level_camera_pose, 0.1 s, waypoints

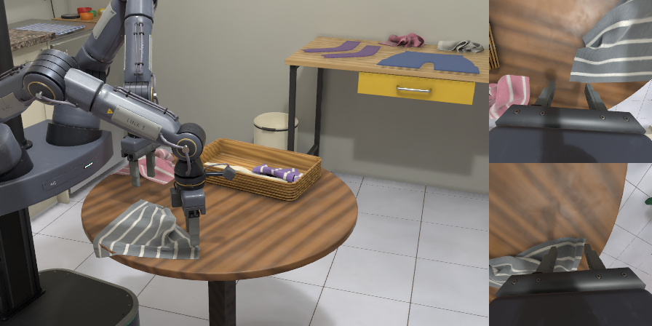R -118 682 1203, 0 100 0, 23 0 -97, 54. L -269 659 1462, 0 100 0, -45 0 -89, 57. Camera 731, 0 39 92, 100 0 0
R470671551500600500523500403054 L433665616500600500455500411057

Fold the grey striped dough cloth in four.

R470668551500600500523500403056 L432666614501600500454500411057
